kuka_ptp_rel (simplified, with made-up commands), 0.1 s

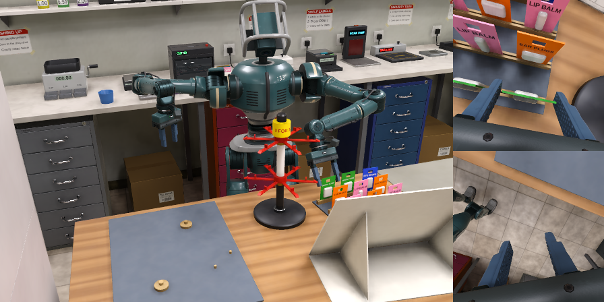R joints 142 79 -129 106 -77 100 161, 379 -422 248, -1 1 -100, 70 -72 -1, 46. L joints 86 39 -100 110 -129 82 -85, 516 169 99, 50 17 -85, 31 -95 -1, 73. Torso joints 489. Base. Camera 1918 -321 907, -90 7 -42, 9 100 -3

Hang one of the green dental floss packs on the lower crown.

; hold
